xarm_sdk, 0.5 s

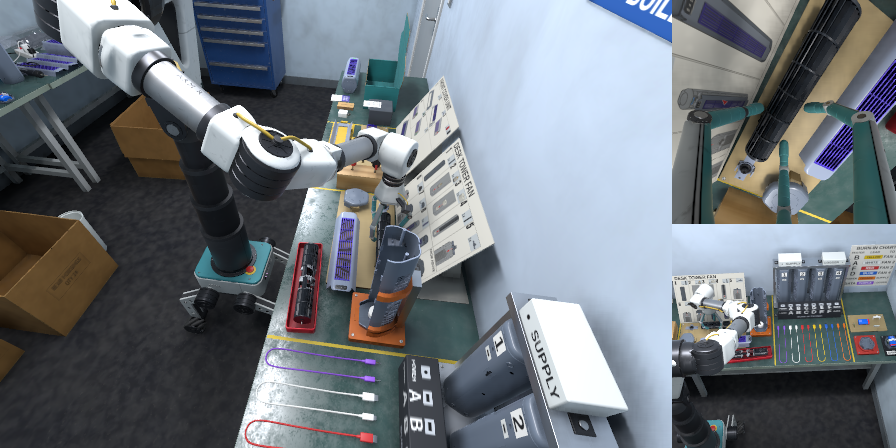R 597 -91 44, 0 0 -100, -100 1 0, 68, tips 0 -40 200, 35 20 200, -35 20 200. Base. Camera 500 -735 754, -5 67 -74, 99 12 4
arm.set_servo_cartesian([596.8, -90.8, 43.9, -180.0, 0.0, -90.4])
arm.set_gripper_position(329)
arm.move_thumb(0.0, -40.4, 199.6)
arm.move_index(34.9, 19.9, 199.7)
arm.move_middle(-34.9, 19.9, 199.6)
base.move(0.0, 0.0, 0.0)

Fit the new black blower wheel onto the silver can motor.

arm.set_servo_cartesian([596.7, -90.9, 37.2, -179.8, 0.0, -90.4])
arm.set_gripper_position(327)
arm.move_thumb(0.0, -39.0, 199.6)
arm.move_index(33.6, 19.4, 199.7)
arm.move_middle(-33.4, 19.5, 199.6)
base.move(-0.1, 0.1, 0.0)
